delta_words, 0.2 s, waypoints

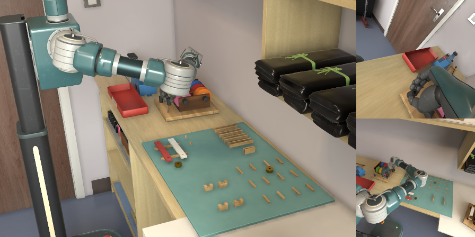R -69 719 1722, -4 100 2, -73 -4 68, 10, tips 15 33 124, 24 58 125, 7 58 125, -10 43 56, -22 42 51. Base. Camera 833, -2 43 90, 100 4 0

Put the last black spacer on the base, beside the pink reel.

R left 6 up 4 away 47 tipaway 1 ccw 3 close 10t501508497i499496499m499495499r500500500l500500500 B500500500
